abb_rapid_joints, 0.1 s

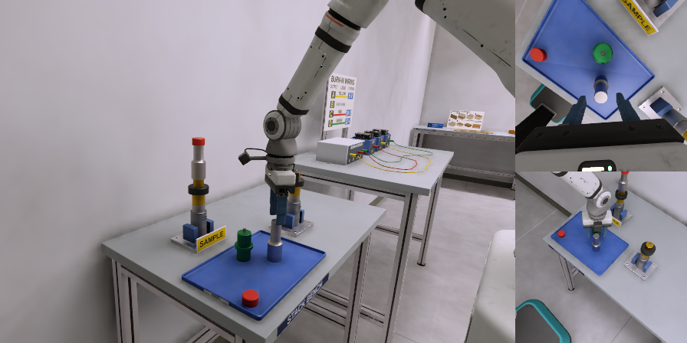R joints 4 43 104 0 33 -56, 590 -42 126, -1 0 -100, 78 -62 -1, 55. Torso joints 555. Base. Camera 170 548 417, 62 -75 -24, -76 -65 5
MoveAbsJ [4.5,43.3,103.9,-0.3,33.2,-56.0], vmax, fine, tool0;
g_MoveTo 55.4;
Set_torso [555.0];
Set_base [0.0,0.0,0.0];

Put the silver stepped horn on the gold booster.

MoveAbsJ [4.5,45.7,103.7,-0.3,31.1,-55.9], vmax, fine, tool0;
